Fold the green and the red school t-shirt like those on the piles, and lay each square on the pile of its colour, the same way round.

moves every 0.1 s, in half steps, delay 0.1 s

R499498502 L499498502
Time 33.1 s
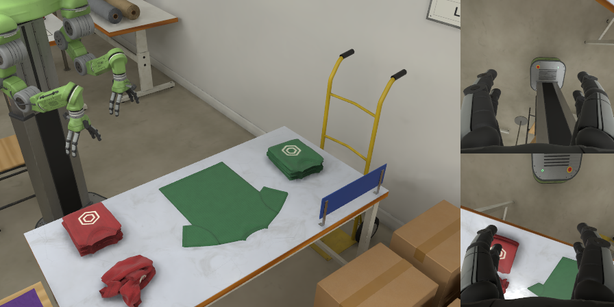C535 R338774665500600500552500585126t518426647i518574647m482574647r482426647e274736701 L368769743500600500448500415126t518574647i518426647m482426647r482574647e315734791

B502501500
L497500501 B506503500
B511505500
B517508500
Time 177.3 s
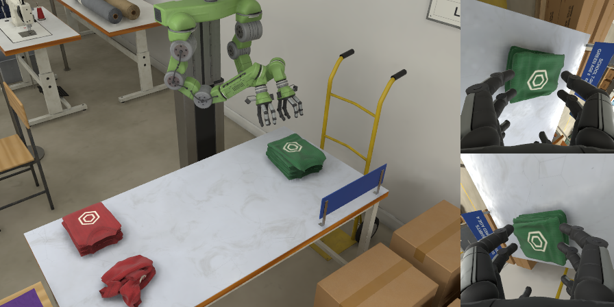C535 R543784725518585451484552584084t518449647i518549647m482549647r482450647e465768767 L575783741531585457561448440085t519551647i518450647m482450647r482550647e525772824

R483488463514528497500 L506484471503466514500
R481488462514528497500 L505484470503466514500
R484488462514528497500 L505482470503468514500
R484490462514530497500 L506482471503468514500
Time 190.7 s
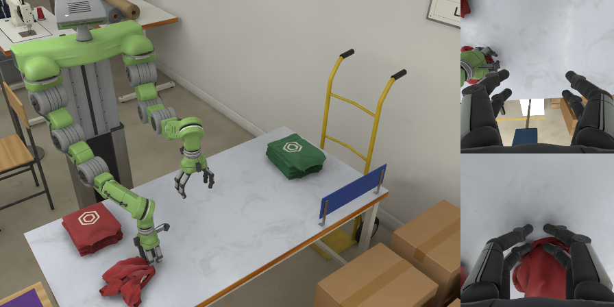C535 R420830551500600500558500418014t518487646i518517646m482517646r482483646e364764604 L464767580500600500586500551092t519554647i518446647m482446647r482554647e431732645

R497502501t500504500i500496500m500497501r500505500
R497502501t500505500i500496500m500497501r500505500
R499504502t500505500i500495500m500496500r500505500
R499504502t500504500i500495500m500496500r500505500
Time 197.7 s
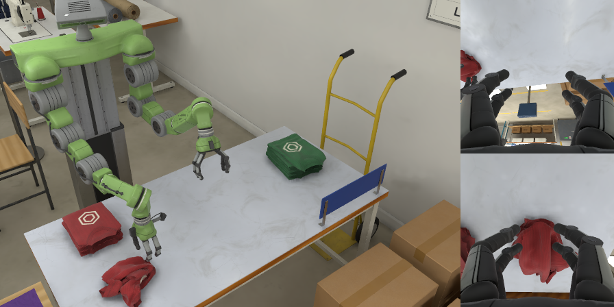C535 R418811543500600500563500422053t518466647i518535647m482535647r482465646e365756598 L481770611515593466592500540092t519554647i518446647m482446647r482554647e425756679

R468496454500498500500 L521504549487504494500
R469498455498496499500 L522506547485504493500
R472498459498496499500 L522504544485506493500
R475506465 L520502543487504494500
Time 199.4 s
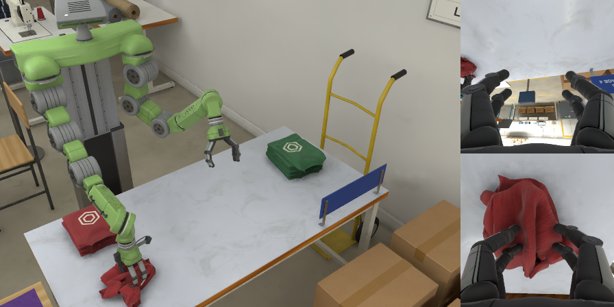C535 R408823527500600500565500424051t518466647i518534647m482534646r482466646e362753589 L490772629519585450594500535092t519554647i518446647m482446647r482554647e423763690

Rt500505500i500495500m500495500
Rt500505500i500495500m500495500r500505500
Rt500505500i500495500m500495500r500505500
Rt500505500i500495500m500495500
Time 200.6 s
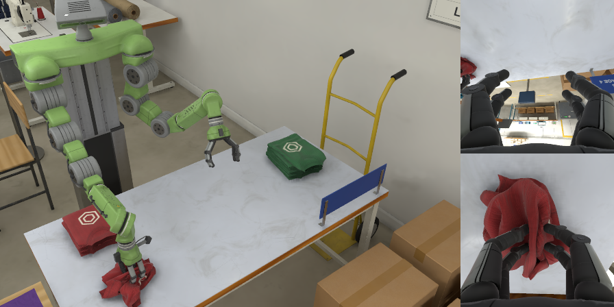C535 R408823527500600500564500424017t518484647i518517647m482518647r482481647e362753589 L490772629519585450594500535092t519554647i518446647m482446647r482554647e423763690

Rt500506500i500494500m500494500r500505500
Rt500506499i500493499m500494499r500506499
Rt500507499i500492499m500493499r500506500
Rt500507499i500492499m500493499r500506500
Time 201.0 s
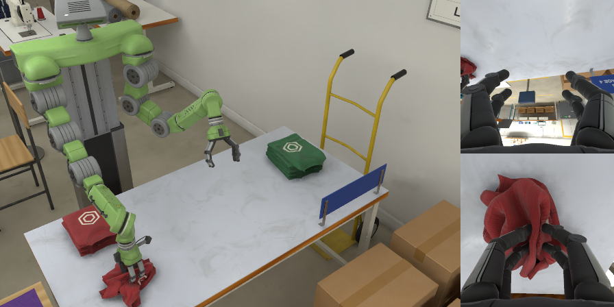C535 R408823527500600500565500424010t518488648i518514648m482514647r482485647e362753589 L490772629519585450594500535092t519554647i518446647m482446647r482554647e423763690

Rt500502499i500496498r500506499
Rm500493499r500508499
Ri500497498m500492499r500509499
Rt500506498i500492497m500493497r500508497
Rt500519492i500474488m500475487r500525487
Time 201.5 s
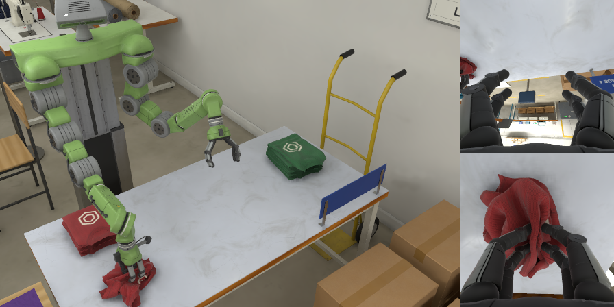C535 R408823527500600500565500424010t518488648i518514648m482513649r482487649e362753589 L490772629519585450594500535092t519554647i518446647m482446647r482554647e423763690

Rt500529483i500460475m500460473r500539473
Rt500533478i500455467m500455466r500544467
Rm500456467
Rt500532479i500456468
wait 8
R499480502498500499500 L499498502501504498500t500501500i500499500m500499500r500501500
R499460502497498498500 L500500504500508496500t500507500i500493500m500493500r500507500
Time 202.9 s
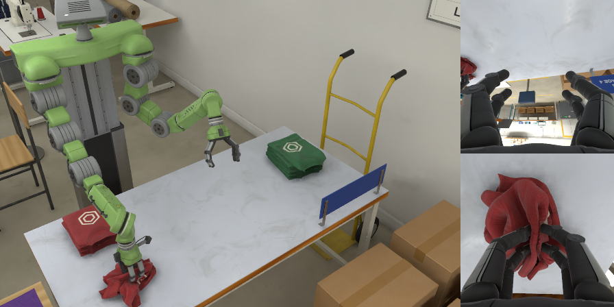C535 R408822527500600500565500424005t518491647i518511647m482511647r482489647e362753589 L490772629519585450594500535092t519554647i518446647m482446647r482554647e423763690

R498434503493498496500 L501500506503512492500t500512500i500488500m500488500r500512500
R497418505492500495500 L501500506504514490500t500514500i500484500m500484500r500516500
R500410504492500495500 L501500506504516490500t500511500i500486499m500486499r500514499
R502410504492500495500 L501502506504518490500t500507500
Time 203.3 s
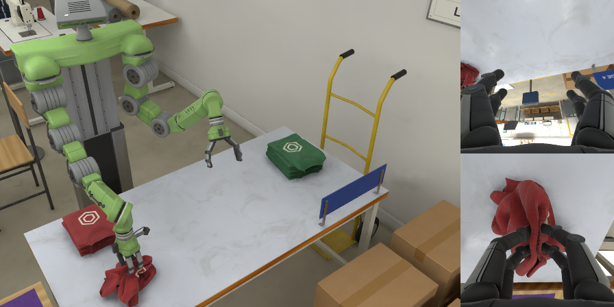C535 R408808527504600494565493424005t518491647i518511647m482511647r482489647e360755592 L491772630519585450596494526120t519568647i518432647m482432647r482568647e423763690

R502408504493500493500 L501502506504518490500t500505500r500503500
R502408504491500492500r500542469 L501502506505516489500i500499500m500499500
R503410507491500492500 L501502506505516489500
R505412510489498491500m500456468 L501500506502518489500
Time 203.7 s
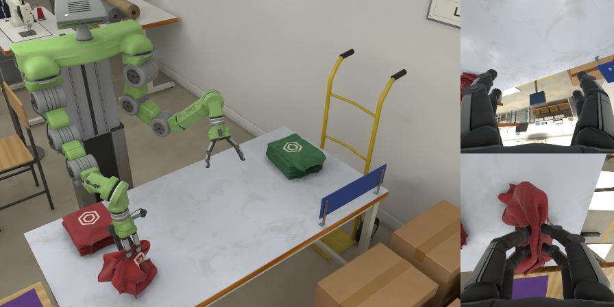C535 R409789527509599487565484425005t518491647i518512647m482511647r482489646e359753594 L492773631519585451598486513126t519574647i518426646m482426646r482574646e423763691

R509412513487494490500 L501502506502518489500
R514414518486494489500 L501502506504518490500
R521416523487494487500 L500502507504516490500
R524420527487494487500 L500502507504516490500
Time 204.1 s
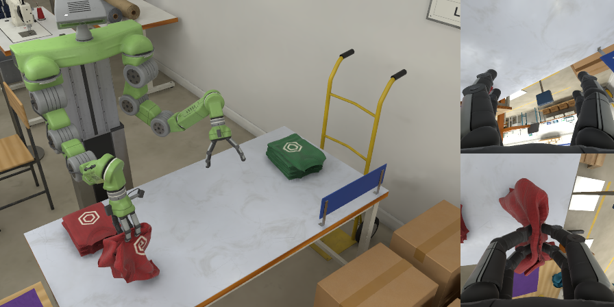C535 R412771530518596479565472430005t518491646i518512647m482511647r482490646e360750596 L492773631518585450598479500126t519574647i518426646m482426646r482574647e423763691

R527422529487492487500 L501504506504516490500
R529424532487492487500e511480516 L501502506504516490500e503502499
R531424534485494486500e512482515 L501502506504516490500
R534426536485494486500e515486514 L501502506505516489500
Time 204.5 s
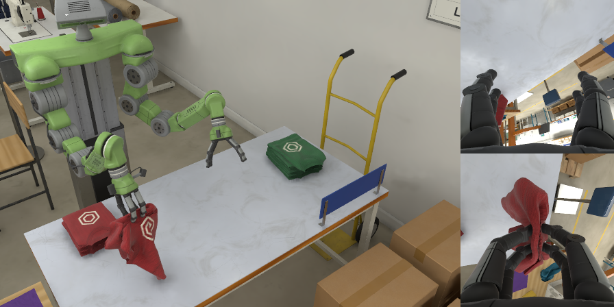C535 R419754536528591470566459437005t518491646i518512647m482511647r482490646e362746599 L493774633518585450595472487126t519574647i518426646m482426646r482574647e423763692

R534428536488492485500e517486511 L500504507503518488500
R536428537491492485500e519482507 L501502506502518489500
R537430539492492483500e519484507 L501502506504516490500
R538432541492490483500r500541470e519484507 L501502506504516490500
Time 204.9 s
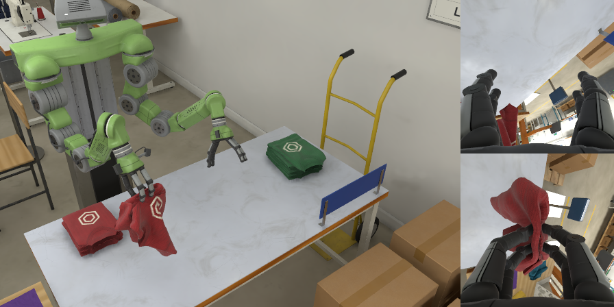C535 R427739543540585465564447444005t518492646i518512647m482511647r482490646e366743602 L494775634518585450590466475126t519574647i518426646m482426646r482574647e423763692

R540434542492490483500e522484507 L501502506504518490500
R542436543493490484500e524484508 L500502504504518490500
R543440544493492484500i500455467e524484510 L500502504505516489500
R545442545493492484500 L501502506505516489500
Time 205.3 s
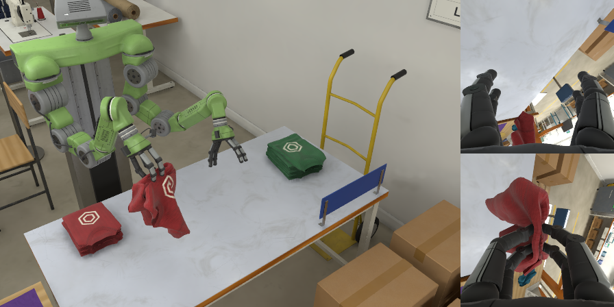C535 R437726552551578464560437451005t518492646i518512647m482511647r482490646e371739604 L494776634518585450584460462126t519574647i518426646m482426646r482574647e422763692

R547446546493490484500 L501502506504516490500
R547448546493490484500 L501502506504516490500
R538458541494492487500 L500500504503514492500
R526470530496496491500 L498498503501510494500
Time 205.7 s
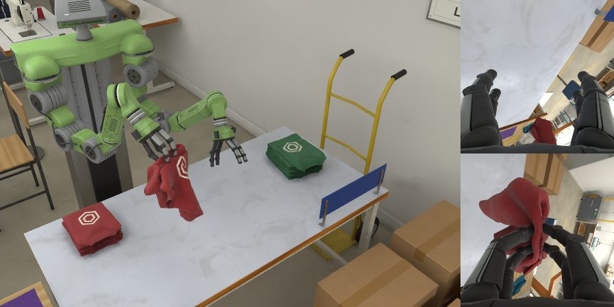C535 R448714561562570464556429458004t518492646i518513648m482512647r482491645e377736607 L495777635518585451576456452126t519574647i518426646m482426646r482574647e422763693

R511484516497498493500
Rt500530481 L497498501
hold
hold
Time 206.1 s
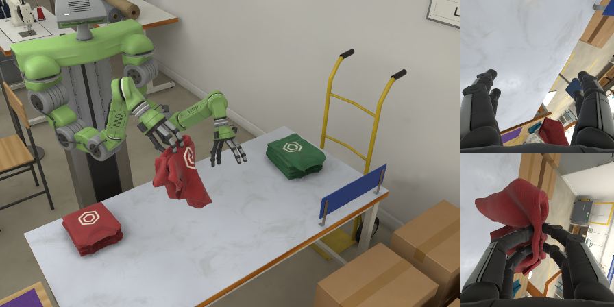C535 R451712564565567463554426460004t519492646i518513648m482512647r482491645e378736608 L495777636518585450573455449126t519574647i518426646m482426646r482574647e422763693

hold
R497498501
L497498501
L496498500
